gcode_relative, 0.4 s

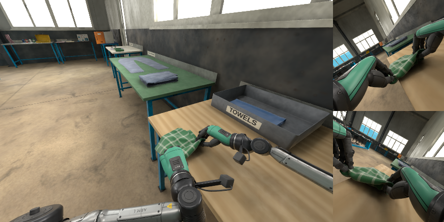R 591 -146 28, 30 48 -83, 68 51 54, 0, tips 21 44 123, 20 58 127, 3 49 123, -13 47 122, -27 49 110. L 501 -38 35, 58 -1 -82, -78 -30 -55, 0, tips 18 -40 125, 22 -53 127, 4 -49 126, -13 -47 122, -27 -49 109. Base. Head 0 20. Camera 187 0 445, 85 0 -53, 0 -100 0

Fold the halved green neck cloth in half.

T1 G91 G1 X-9.9 Y-5.8 Z-1.0 A-0.6 B0.7 C-0.2 S0.0
T2 G91 G1 X-10.3 Y-5.8 Z-6.2 A-0.6 B0.9 C0.0 S0.0
